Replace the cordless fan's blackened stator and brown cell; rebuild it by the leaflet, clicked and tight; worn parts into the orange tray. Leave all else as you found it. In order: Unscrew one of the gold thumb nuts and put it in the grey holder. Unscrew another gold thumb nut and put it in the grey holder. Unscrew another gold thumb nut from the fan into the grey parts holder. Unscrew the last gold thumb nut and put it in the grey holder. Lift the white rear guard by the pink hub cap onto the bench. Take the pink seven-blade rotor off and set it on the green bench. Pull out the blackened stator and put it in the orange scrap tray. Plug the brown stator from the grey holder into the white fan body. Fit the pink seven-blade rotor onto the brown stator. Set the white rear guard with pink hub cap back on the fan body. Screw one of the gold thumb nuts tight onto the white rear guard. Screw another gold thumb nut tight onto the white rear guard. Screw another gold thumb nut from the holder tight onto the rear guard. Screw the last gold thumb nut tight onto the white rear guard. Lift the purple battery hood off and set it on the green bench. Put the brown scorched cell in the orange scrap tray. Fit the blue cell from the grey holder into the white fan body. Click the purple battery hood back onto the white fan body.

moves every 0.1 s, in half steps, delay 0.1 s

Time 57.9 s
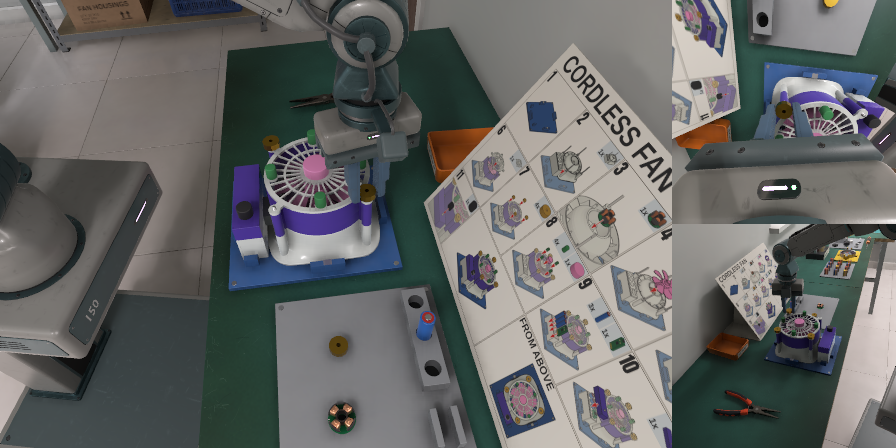C552 R506609346500600500409500458023e424516350

R503498497498378499500
R503496499499378502500
R501496498499378502500
R501496498499378502500
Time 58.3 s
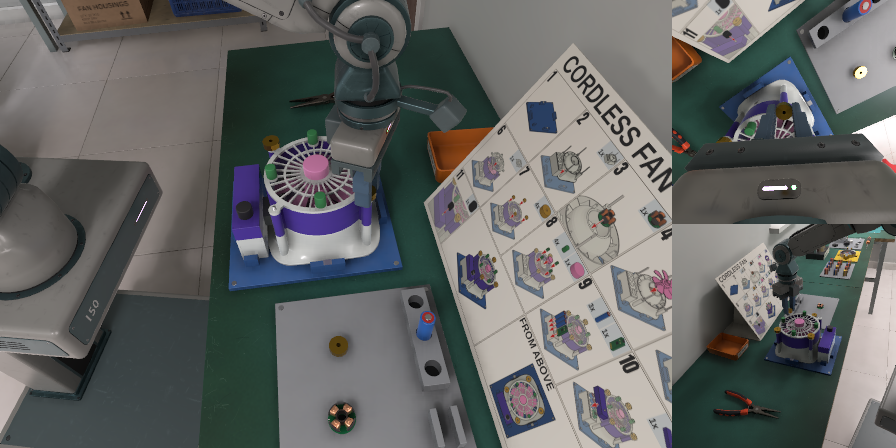C552 R506609346500600500476500403022e425516345

R501496496500378500500
R501496496500378500500
R501496496500378500500
R501496496500378500500
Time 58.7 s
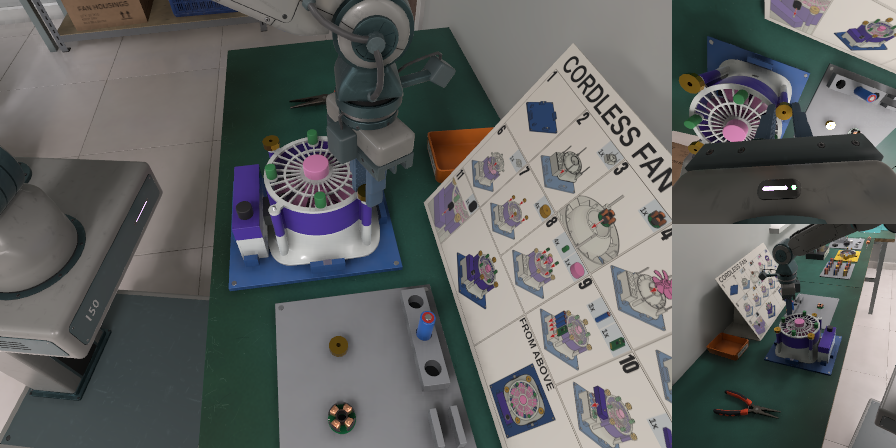C552 R506609346500600500561501421022e425516340

R501496496499378502500
R501496496499378502500
R501496496500378500500
R501498498500378500500
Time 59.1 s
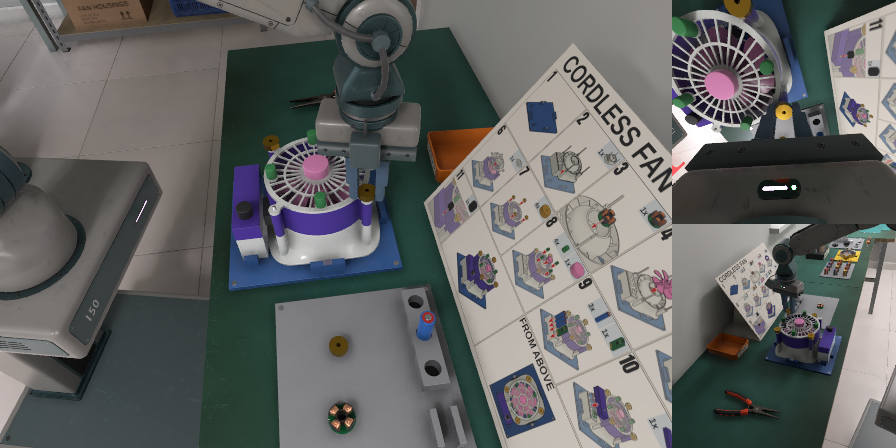C552 R506608346499600500600501498022e425517335

R501498498500378500500
R500500500499378502500
R500500500499378502500
R500500500501386503500
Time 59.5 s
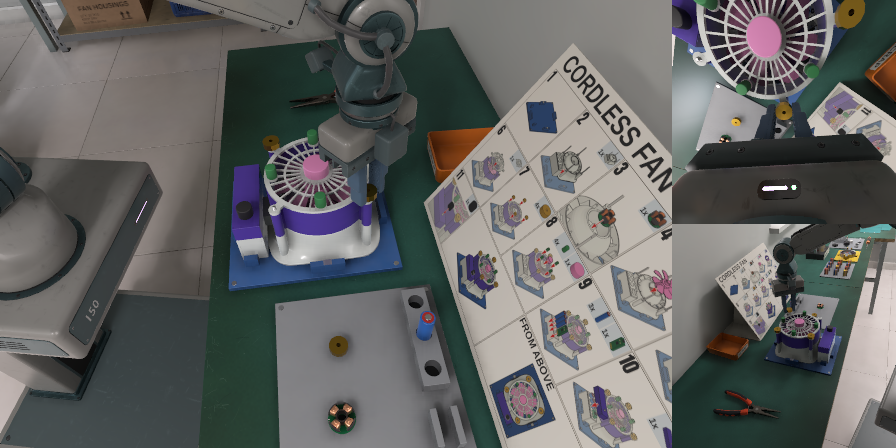C552 R506608346500600500564500577022e425518329

R500500500502428501500
R500498500500474500500
R499498502500496500500
hold
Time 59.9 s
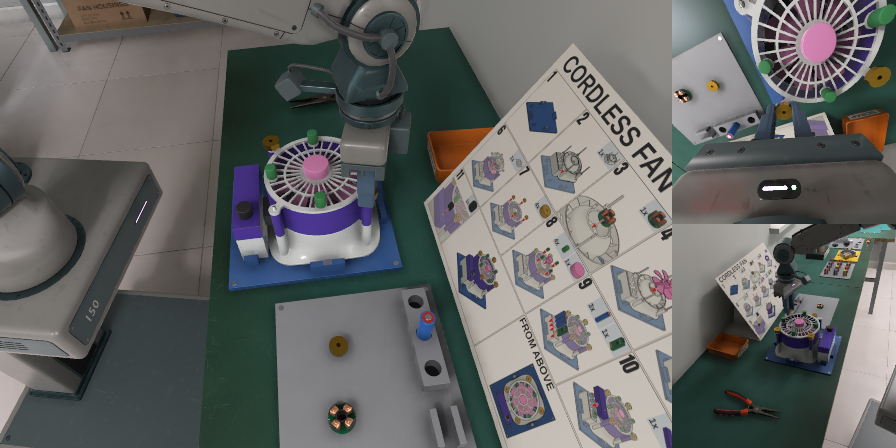C552 R506607346500600500515500599022e426519325

hold
R489476483500522500500
R477458464500546500500
R456468438501560498500
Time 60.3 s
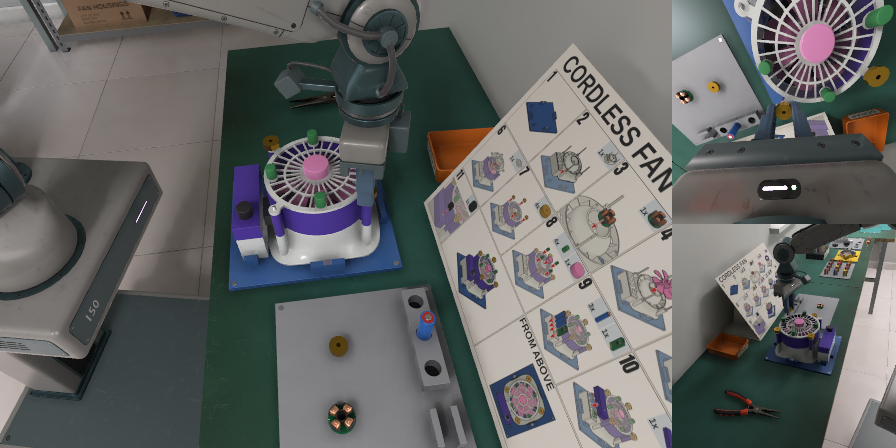C552 R506606345500600500521500598022e424518325

R443502421500566500500
R442536418500568500500
R448562425500568500500
R452576430500568500500
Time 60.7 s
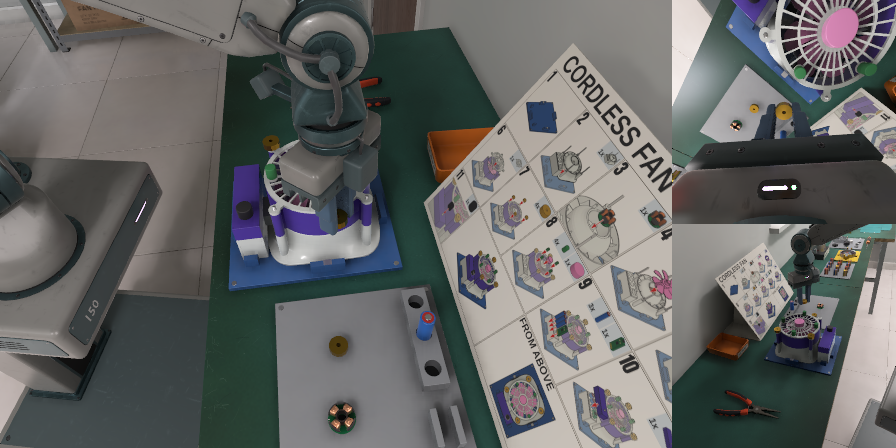C552 R495605330500600500563500578022e414512325

R453582435498566499500
R457584441498566499500
R465584449500562500500
R478574467500548500500
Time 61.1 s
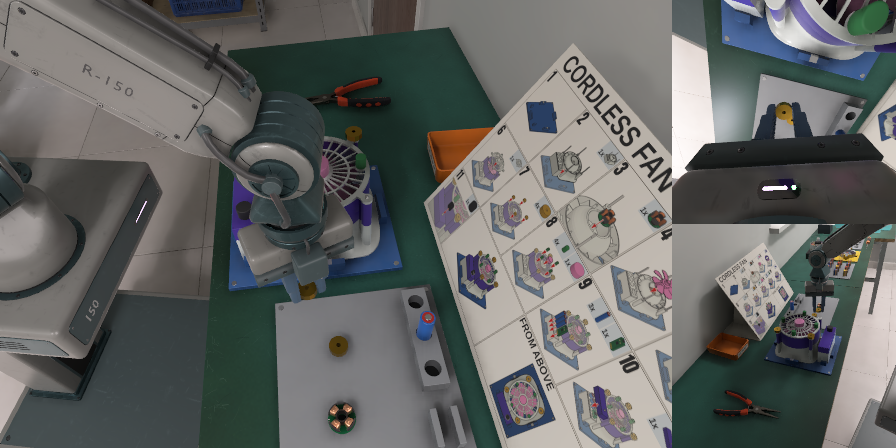C552 R486623316500600500592500538022e414513322

R490558486498532499500
R497540497498516499500
R498526499
R500512500
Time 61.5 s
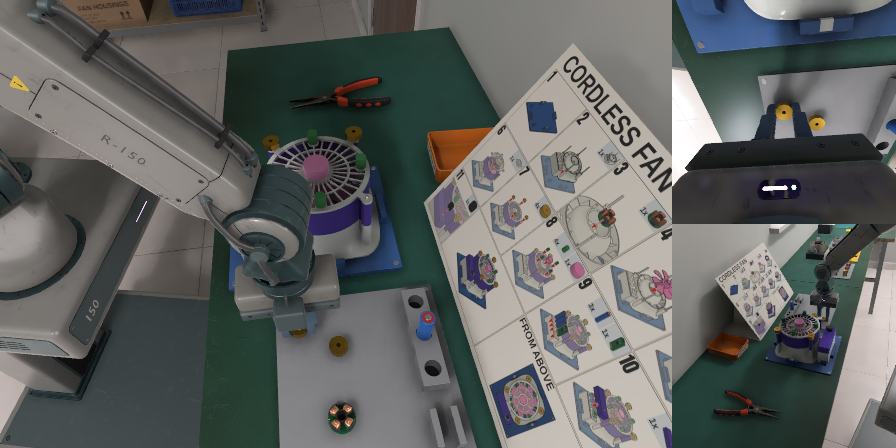C552 R483636312500600500599500513022e419516320

hold
hold
R500506500500500500514
hold
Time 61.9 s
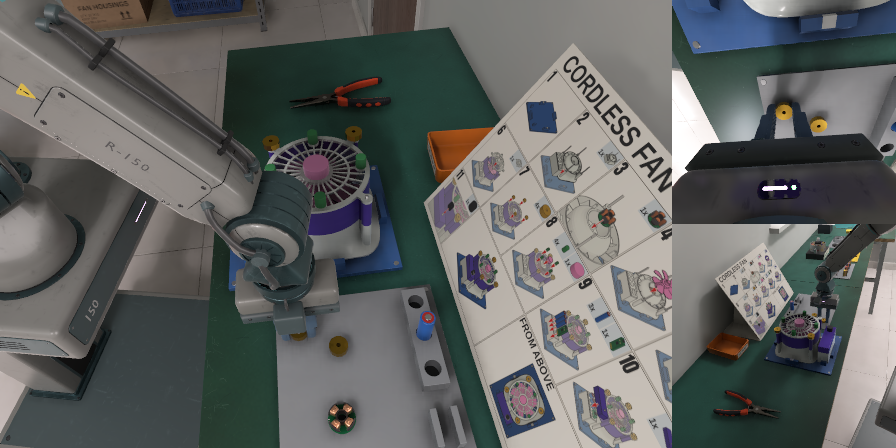C552 R483636311500600500599500513022e419517320

hold
hold
R501486503500510500500
R503462503500530500500
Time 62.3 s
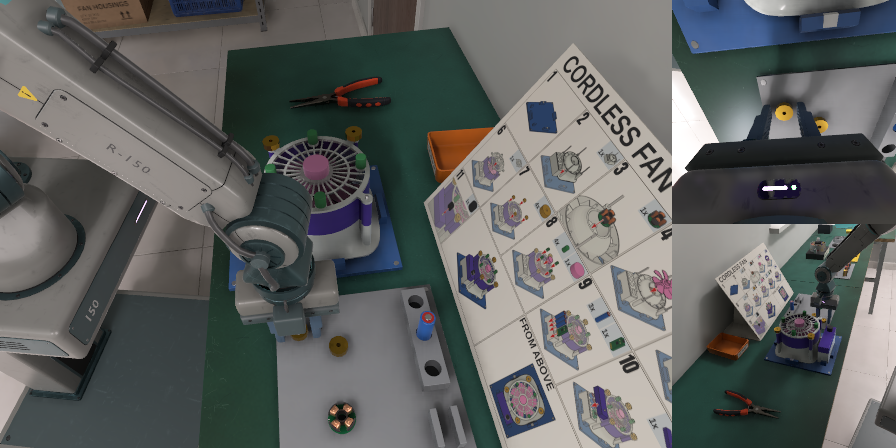C552 R482637311500600500599500512036e419517319

R505440510500556500500
R505434521500580500500
R510434531500596500500
R512436538501600498500
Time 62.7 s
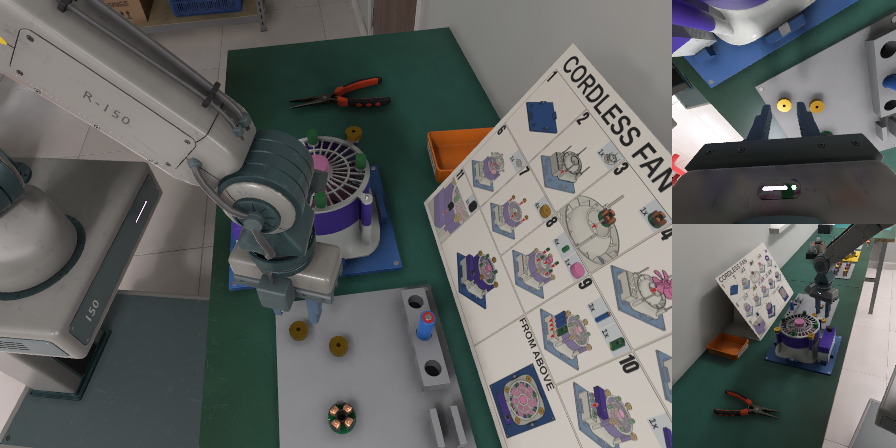C552 R484625314500600500594500466036e415513325

R513438541501600498500
R513440543500602500500
R515444543500602500500
R515446543500600500500
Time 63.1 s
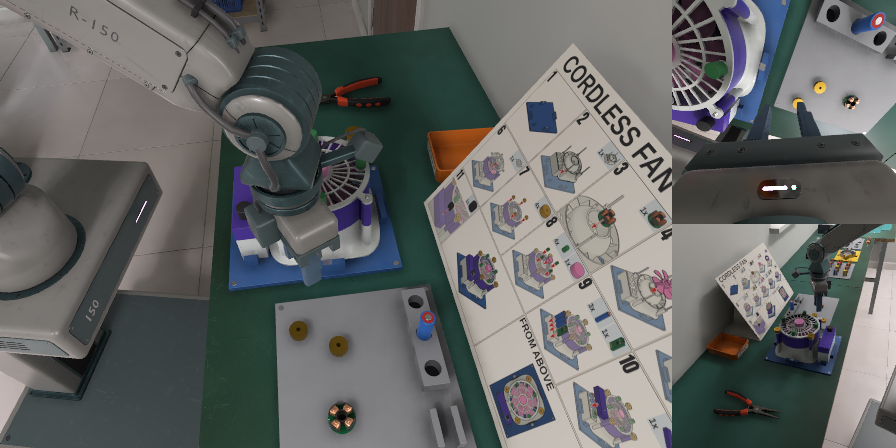C552 R486612323500600500546500411036e411509334

R515454548500600500500
R517466555501602498500
R519478560501602498500
R520486564500602500500
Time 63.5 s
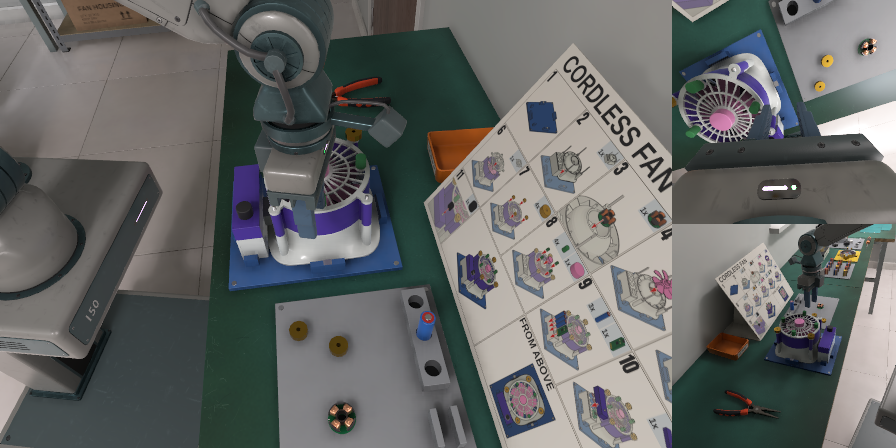C552 R489603334500600500474500403036e409508340

R523494567500600500500
R522500571501600498500
R522500569501602498500
R522500569501602498500
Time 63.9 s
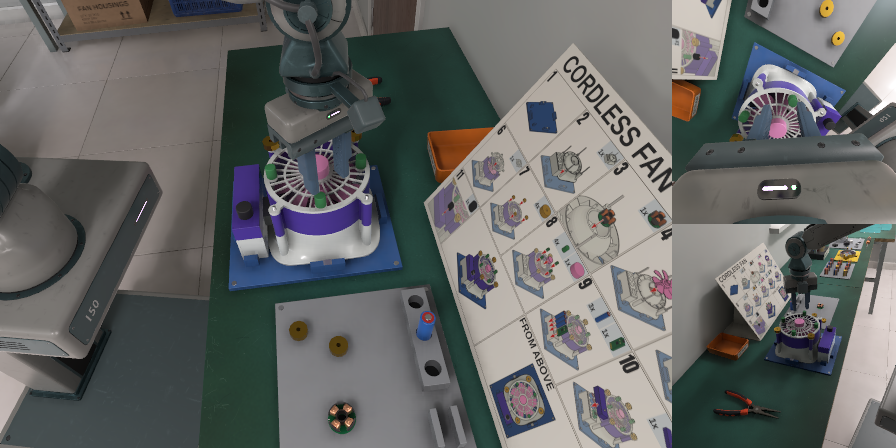C552 R494602348500600500416500446036e412509346

R524500572501602498500
R522500571501602498500
R522500571501600498500
R522500569501600498500
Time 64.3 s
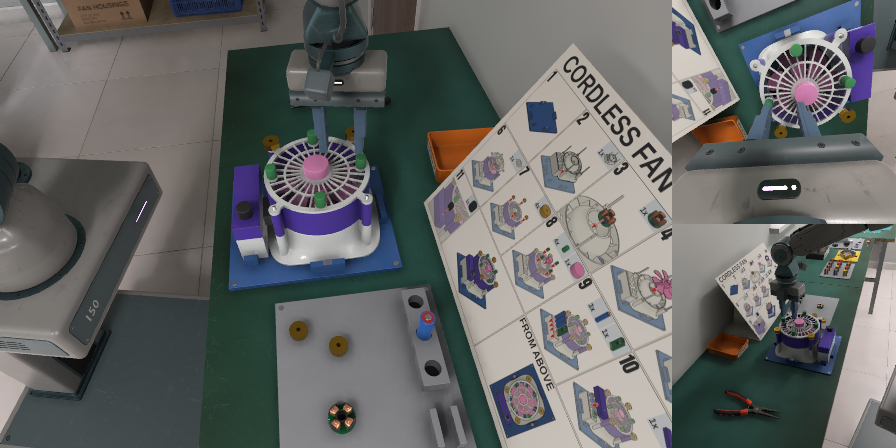C552 R498602363500600500402500518036e416511354

R521502562501596498500
R514510550502584501500
R508510530502560501500
R504506514500530500500
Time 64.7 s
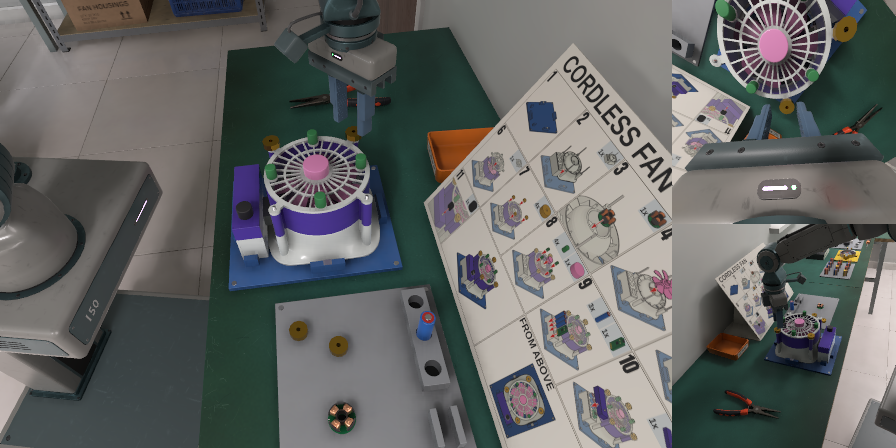C552 R502604375499600500432499574036e420514362

R501500503
hold
hold
R500522500501498498497
R499542502
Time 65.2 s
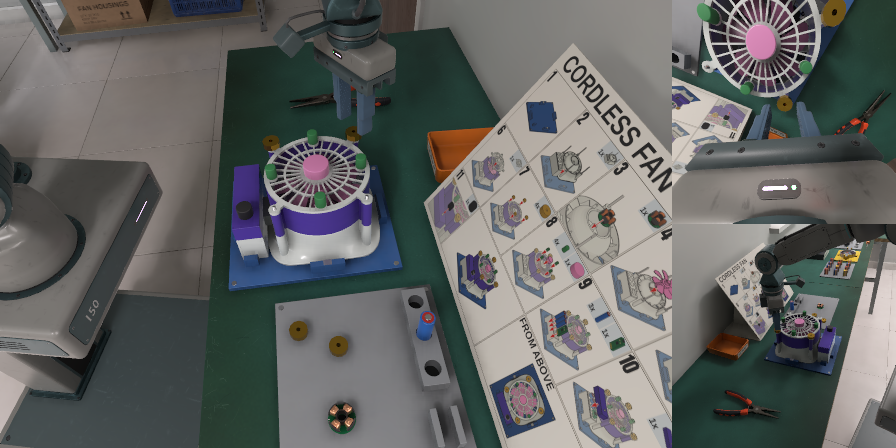C552 R502604376499600500438500579036e420515363

R500534500
R500512500500492500467
R500498500500450500500
R501498498499406502500
